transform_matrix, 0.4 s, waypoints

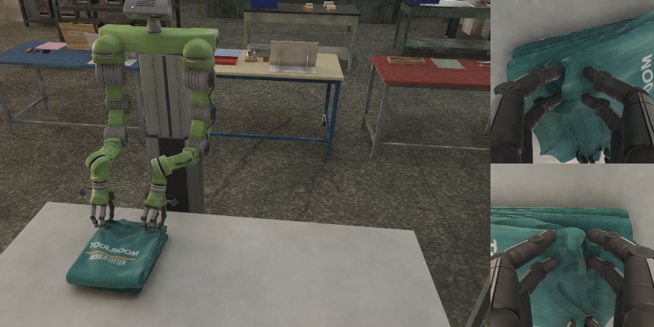R 523 -126 103, 21 0 -98, -98 -1 -21, 34, tips 18 -25 147, 18 25 147, -18 25 147, -18 -25 146. L 514 75 89, 41 -11 -91, 88 -23 42, 23, tips 18 19 147, 18 -20 147, -18 -20 147, -18 20 147. Base. Camera 1747 578 1160, -85 -9 -51, -11 99 1
right matrix: 0.007 -0.977 0.211 0.523 -1.000 -0.007 0.001 -0.126 0.001 -0.211 -0.977 0.103; gripper: 0.034; thumb: 0.018 -0.025 0.147; index: 0.018 0.025 0.147; middle: -0.018 0.025 0.147; ring: -0.018 -0.025 0.146
left matrix: 0.252 0.878 0.406 0.514 0.968 -0.226 -0.111 0.075 -0.005 0.421 -0.907 0.089; gripper: 0.023; thumb: 0.018 0.019 0.147; index: 0.018 -0.020 0.147; middle: -0.018 -0.020 0.147; ring: -0.018 0.020 0.147
base: 0.000 0.000 0.000

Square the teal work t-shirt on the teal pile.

right matrix: 0.007 -0.977 0.211 0.523 -1.000 -0.007 0.001 -0.125 0.001 -0.211 -0.978 0.101; gripper: 0.019; thumb: 0.019 -0.017 0.147; index: 0.018 0.017 0.147; middle: -0.018 0.017 0.147; ring: -0.018 -0.019 0.146
left matrix: 0.252 0.879 0.405 0.515 0.968 -0.226 -0.111 0.075 -0.006 0.420 -0.907 0.087; gripper: 0.007; thumb: 0.018 0.010 0.147; index: 0.018 -0.012 0.147; middle: -0.018 -0.012 0.147; ring: -0.018 0.012 0.147
base: 0.000 -0.001 0.000
